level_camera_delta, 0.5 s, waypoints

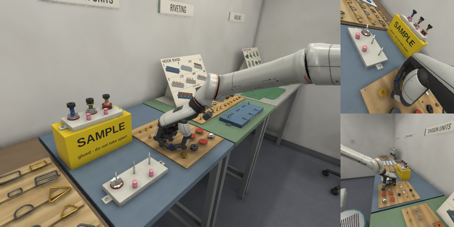R 24 437 611, 0 100 0, -98 0 21, 1, tips 24 49 154, 26 80 156, 9 62 105, -14 57 93, -30 56 84. Camera 441, 2 42 91, 100 -5 0

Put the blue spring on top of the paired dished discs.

R500484500500502500499t501504499i501496499m500499491r500500492l500502493
